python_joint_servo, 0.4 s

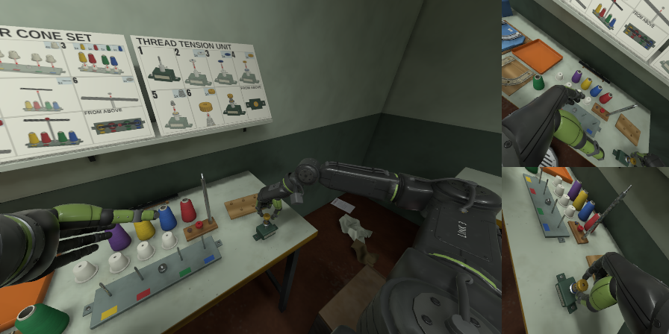R joints 89 88 -92 116 96 -51 -11, 412 -341 874, 0 1 -100, 80 59 0, 13, tips 14 28 124, 15 68 125, 6 44 65, -10 42 58, -21 41 53. L joints 113 33 -72 134 -102 93 -12, 377 6 1105, 33 -74 -58, -72 -60 36, 96, tips 15 12 123, 21 -106 124, 4 -106 125, -13 -107 122, -28 -104 102. Torso joints 326. Base. Camera 96 -53 1319, 71 -49 -50, -57 -82 0
right.servo_j([1.562, 1.543, -1.612, 2.031, 1.670, -0.885, -0.191])
right.gripper.move(0.013)
right.move_thumb(0.014, 0.028, 0.124)
right.move_index(0.015, 0.068, 0.125)
right.move_middle(0.006, 0.044, 0.065)
right.move_ring(-0.010, 0.042, 0.058)
right.move_little(-0.021, 0.041, 0.053)
left.servo_j([1.975, 0.576, -1.260, 2.334, -1.780, 1.622, -0.206])
left.gripper.move(0.096)
left.move_thumb(0.015, 0.012, 0.123)
left.move_index(0.021, -0.106, 0.124)
left.move_middle(0.004, -0.106, 0.125)
left.move_ring(-0.013, -0.107, 0.122)
left.move_little(-0.028, -0.104, 0.102)
torso.move(0.326)
base.move(0.000, 0.000, 0.000)

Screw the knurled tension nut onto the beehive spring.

right.servo_j([1.558, 1.578, -1.608, 2.046, 1.686, -0.889, -0.218])
right.gripper.move(0.026)
right.move_thumb(0.014, 0.019, 0.124)
right.move_index(0.015, 0.077, 0.125)
right.move_middle(0.006, 0.043, 0.073)
right.move_ring(-0.010, 0.040, 0.064)
right.move_little(-0.021, 0.040, 0.056)
left.servo_j([1.975, 0.577, -1.260, 2.335, -1.779, 1.622, -0.207])
